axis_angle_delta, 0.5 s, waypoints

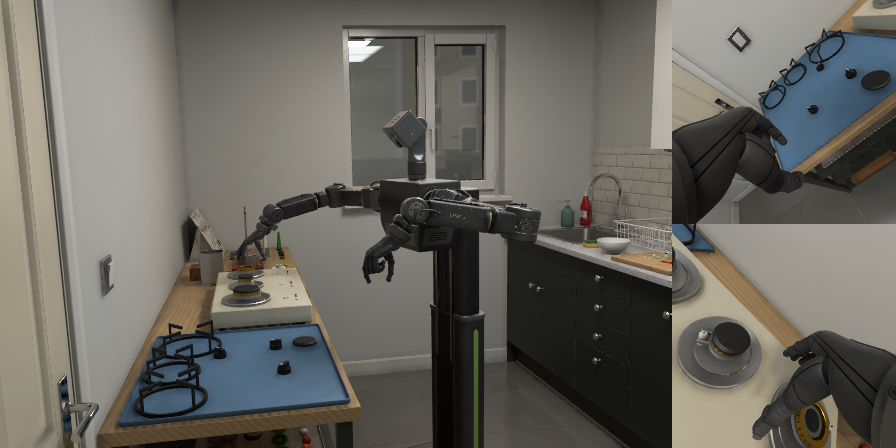R 512 -508 168, 0 2 -100, 99 -15 -1, 81, tips 12 -11 103, 17 86 105, 3 90 105, -11 90 102, -23 85 87. L 421 399 260, -1 0 -100, -97 25 1, 26, tips 13 -13 104, 12 -66 105, 5 -37 63, -8 -34 56, -18 -33 50. Base. Camera 1103 1694 609, -40 -91 -14, -91 40 -3

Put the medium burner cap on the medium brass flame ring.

right position: 0.2 22.2 0.0; rotation: -0.01 -0.01 1.00 15.7; thumb: 0.0 0.1 0.1; index: 0.0 0.3 -0.2; middle: 0.0 0.0 0.0; ring: 0.0 -0.1 0.0; little: 0.0 0.2 -0.1
left position: 0.0 0.0 0.0; gripper: 2.6; thumb: 0.0 0.0 0.0; index: 0.0 0.1 0.0; middle: 0.0 0.0 0.0; ring: 0.0 0.0 -0.1; little: 0.0 0.0 0.0
base: 0.0 0.0 0.0
